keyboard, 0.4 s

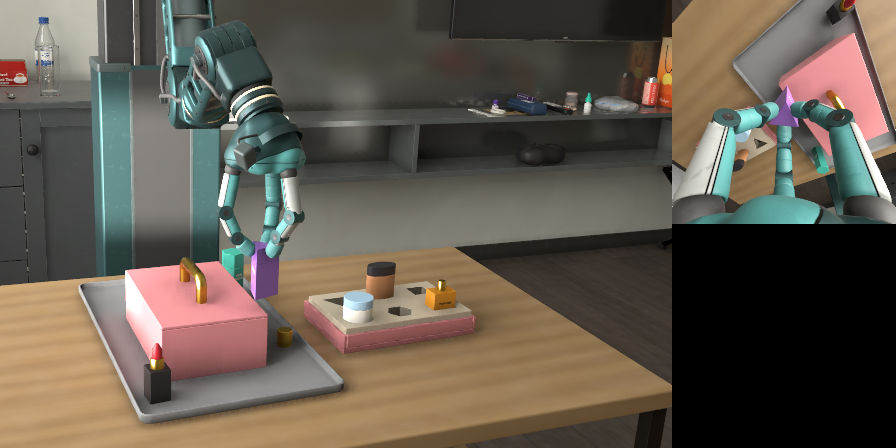R -73 352 1061, 1 99 -10, -76 7 65, 17, tips 0 -16 152, 15 9 152, -15 9 152. Base. Camera 514, 1 29 96, 100 -5 0

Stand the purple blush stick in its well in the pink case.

> d38 f12 w54 q16 x15
